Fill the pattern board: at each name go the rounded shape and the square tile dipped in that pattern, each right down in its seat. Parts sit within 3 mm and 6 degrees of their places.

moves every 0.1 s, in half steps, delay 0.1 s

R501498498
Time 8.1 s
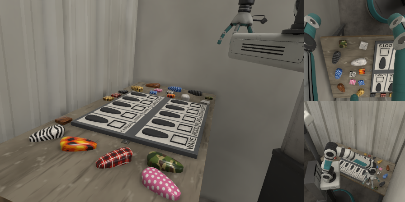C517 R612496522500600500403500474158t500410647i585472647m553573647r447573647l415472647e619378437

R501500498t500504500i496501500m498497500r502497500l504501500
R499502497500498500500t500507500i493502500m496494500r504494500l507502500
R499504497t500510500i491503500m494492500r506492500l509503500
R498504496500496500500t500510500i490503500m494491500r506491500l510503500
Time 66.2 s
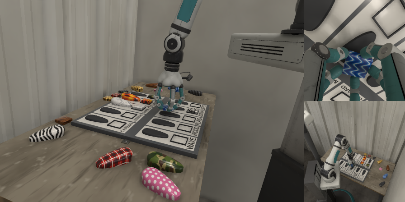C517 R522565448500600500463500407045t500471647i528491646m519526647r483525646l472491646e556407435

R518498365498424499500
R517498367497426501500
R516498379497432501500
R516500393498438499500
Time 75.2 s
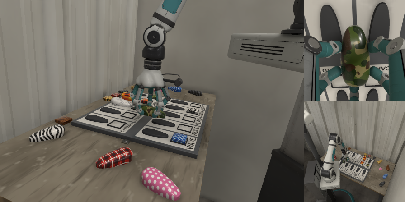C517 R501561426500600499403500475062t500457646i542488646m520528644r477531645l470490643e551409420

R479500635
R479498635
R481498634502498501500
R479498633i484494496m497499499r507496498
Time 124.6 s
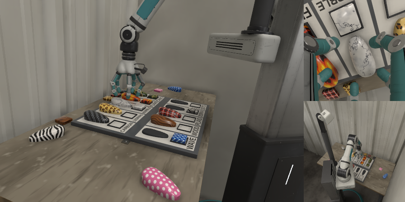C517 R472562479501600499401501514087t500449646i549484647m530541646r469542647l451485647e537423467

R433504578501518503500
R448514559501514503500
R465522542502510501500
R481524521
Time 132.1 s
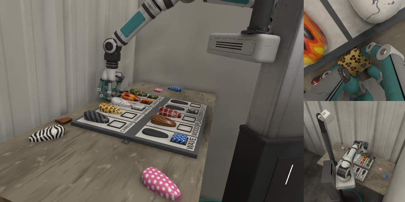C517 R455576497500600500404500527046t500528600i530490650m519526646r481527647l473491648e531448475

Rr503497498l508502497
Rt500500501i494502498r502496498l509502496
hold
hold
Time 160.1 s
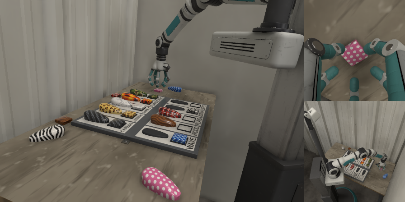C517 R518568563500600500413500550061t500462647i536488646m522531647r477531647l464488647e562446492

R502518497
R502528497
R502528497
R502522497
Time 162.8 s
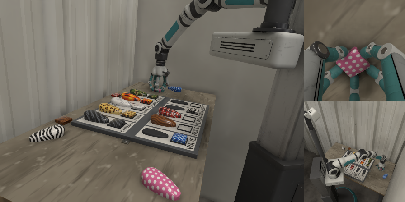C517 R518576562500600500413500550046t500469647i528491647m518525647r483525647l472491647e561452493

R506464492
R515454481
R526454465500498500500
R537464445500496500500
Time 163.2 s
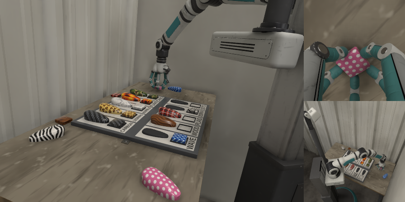C517 R519569559500600500413500550045t500469647i528491647m517525647r483525646l472491647e563440491

R549476427500494500500
R561488408500492500500
R568496399498492499500
R570498391498492499500
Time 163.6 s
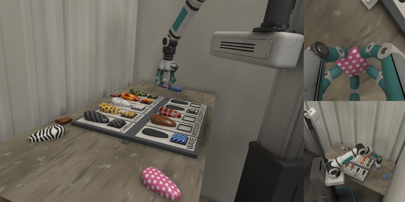C517 R530565542500600501411500546045t500469647i528491647m517525647r482525646l472491647e566422486

R572500389498492499500
R572500389498494499500
R572498392497492501500i495502498m498495498r501494498
R572498392499492502500
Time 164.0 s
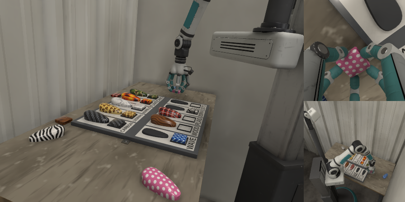C517 R545565519500600500409500541045t500469647i528491647m517525647r482525646l472491647e570410479

R568498399500494500500
R560500410498494499500
R549506427498494499500
R537514445
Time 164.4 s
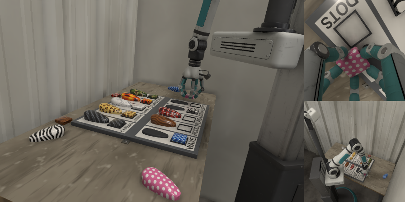C517 R557565500500600500407500536045t500469647i528491646m517525647r482525646l472491647e573405476

R523518465498498499500
R512518482
R504512493
R504504498
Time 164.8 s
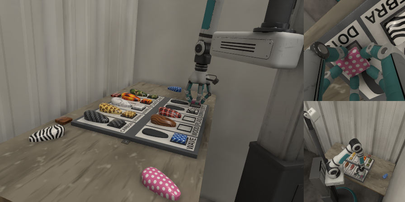C517 R562569492500600500406500535045t500469647i528491646m517525647r482525646l472491647e572406477

hold
hold
hold
R500502500
R499506502502502501500
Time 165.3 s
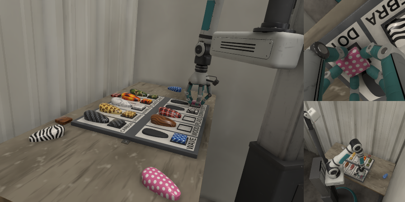C517 R562570492500600499406501535045t500469647i528491646m517525647r482525646l472491647e572407477

R501508503m499495499r501495499
R503508499
hold
hold
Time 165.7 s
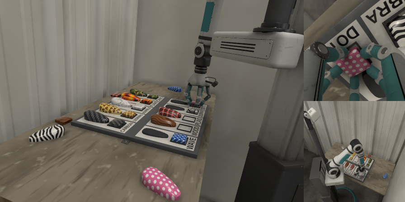C517 R562572493500600500406500535046t500469647i528491646m518525647r482525647l472491647e571408478

R503500499
hold
Rt500504499i496501499m499496499r501496499l505501498
Rt500501500i499500500m500499500r500499500l502500500
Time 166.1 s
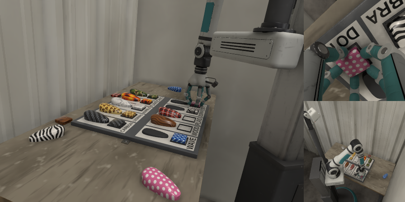C517 R562572493500600500406500535046t500469647i528491646m518525647r482525647l472491647e571409479

R501502498t500499500i501500500m500501500r500501500l499500500
Rr499501500
R503500499t500499499m501502500
R503498499i501500499r499502500l499500499
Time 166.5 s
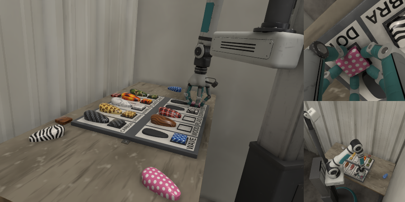C517 R562572493500600500406500535048t500467647i529491647m518525647r482526647l470490647e571409479

R503496499t500498500i503499500m503504501r497504501l497499500
R501486498t500494500i507498500m505507500r495507500l493497500
R503476499t500491500i509497500m506508500r494507500l491497500
R501466513t500490499i511496500m506508499r494508499l489496499
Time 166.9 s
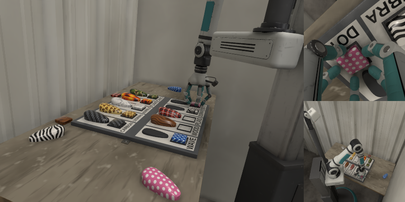C517 R562570493500600500406500535057t500463647i533489647m521530647r479530647l466489647e572408478

R497460529500502500500t500490500i512496500m506509500r493508500l489497500
R493468550500506500500t500489500i512496500m507509500r493509500l489496500
R490482573500508500500i509497500l491497500
R486492597500510500500
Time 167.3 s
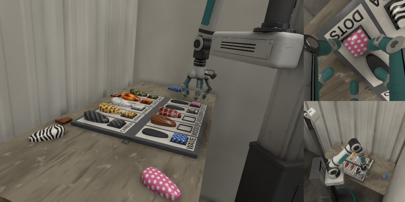C517 R560563503500600500408500539085t500449647i547485646m529540647r470540647l453484647e576404476

R483496611500512500500
R482498620500512500500l499500500
R482498625500512500500
R482498625502512501500
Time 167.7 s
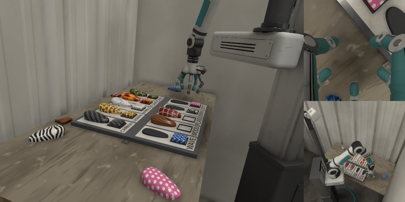C517 R556563529500600499412501547088t500448647i550484646m531542647r469542647l450484647e578411484

R480498624502512501500
R482498625502514501500
R482500625503514499500
R484508614503512499500
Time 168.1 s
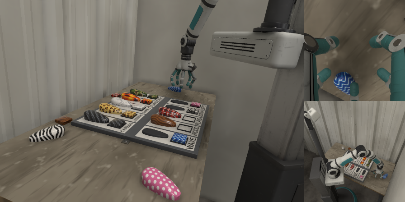C517 R552563553500600499416501554088t500448647i550484646m531542647r469542647l450484647e578421491

R486518601502510501500
R487530580502508501500
R492538559502506501500
R496540535
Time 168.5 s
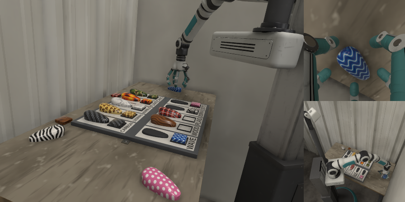C517 R549568573500600499420501560088t500448647i550484646m531542647r469542647l450484647e578440499

R499536516
R501528506
R502520501
hold
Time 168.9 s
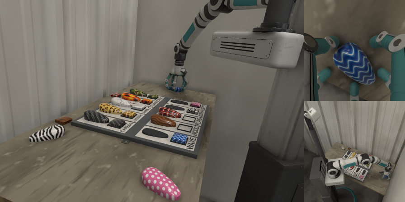C517 R548576577500600499420501561088t500448647i550484646m531542647r469542647l450484647e577452501

R502502497
hold
hold
Rt500504500i497501500m498497500r502497500l503501500
Rt500507500i493502500m496494500r504494500l507502500
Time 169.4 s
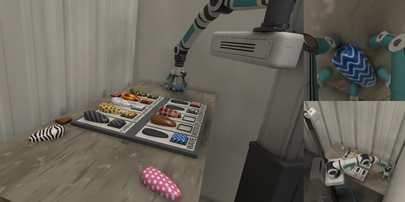C517 R548577577500600500420500561088t500448647i549484646m530542647r469542647l450484647e577452501

Rt500510500i490503500m494491500r506492500l510503500
Rt500511500i489504500m493490500r507490500l512504500
Rt500502500i498501500m498498500r502498500l502501500
Rt500505498i495502498m495494498r505494498l505502498
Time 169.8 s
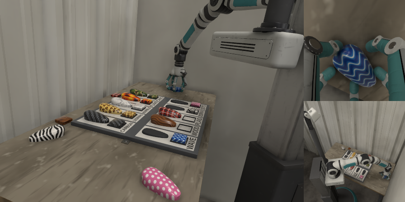C517 R548577577500600500420500561072t500456647i539487647m526535647r473536647l461487647e577452501

Rt500509497i491503497m492490496r508490496l509503497
Rt500511496i488504496m490487495r510488495l513504496
R501490498m490489496l510503497
R501476498t500511497l505501498
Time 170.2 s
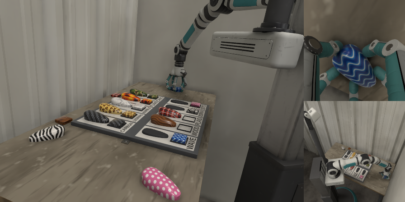C517 R548577577500600500420500561069t500457646i531490644m526533646r474534646l469490644e577452501

R499456490500496500500i497500499m490491496l502500499
R498442474500488500500r510491496
R492438454500474500500
R486446431500460500500
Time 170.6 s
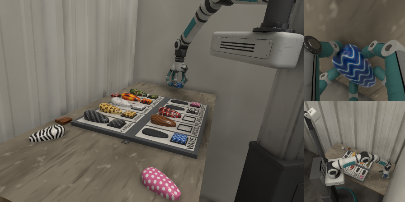C517 R548568574500600500417500555069t500457646i531490643m526533646r474533646l469490644e577443499

R478462406500446500500r510492497
R475480387500436500500
R472494373498428499500
R471498370498426499500
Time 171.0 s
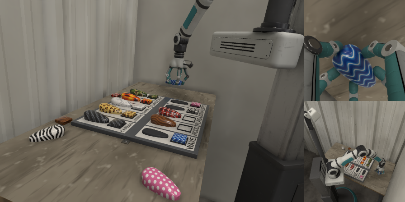C517 R541561549500600500400500509069t500457646i531490643m526533646r474533646l469490644e572422489

R471498370498426499500i497500499m489492496r511493497
R471498370499424502500
R471498367499424502500
R472498369498424499500l503499499
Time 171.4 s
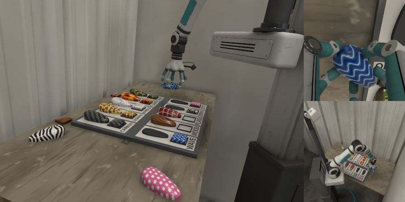C517 R535561524500600500408500460069t500457646i531490643m526533646r474533646l469490644e568413480

R471498370498426499500
R471498370499426502500
R472498369499426502500
R471498367500424500500
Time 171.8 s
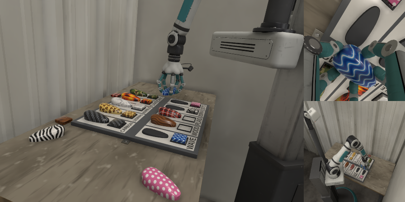C517 R528561492500600501450501413069t500457646i531490643m526533646r474533646l469490644e558405464

R470498369498424499500
R471498370497426501500i497499499m488493496r512493497
R471498370497426501500
R470498369499426502500
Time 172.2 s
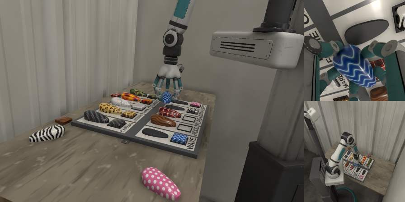C517 R522561468501600501498501400069t500457646i531490643m526533646r474534646l469490644e552403453

R470498369499426502500
R472498369499426502500
R470498369498424499500
R470498369498424499500
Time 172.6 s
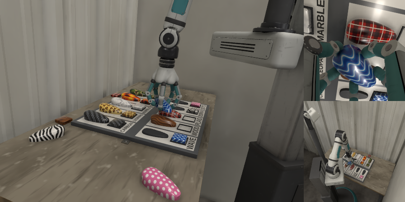C517 R515561440500600501552501414069t500457646i531490643m526533646r474534646l469490644e546401435

R471500377497430501500
R473504388497438501500
R479516409497448501500
R483528431499460502500
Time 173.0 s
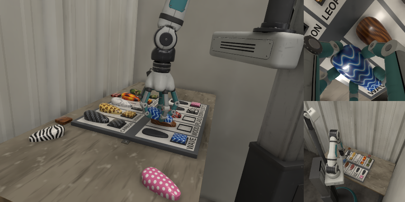C517 R508563412500600501589500454069t500457646i531490643m526533646r474534646l469490644e542404414

R490534457499476502500
R494532479497488501500i496499499r513494497l503499499
R499522494
R500508500500500500500
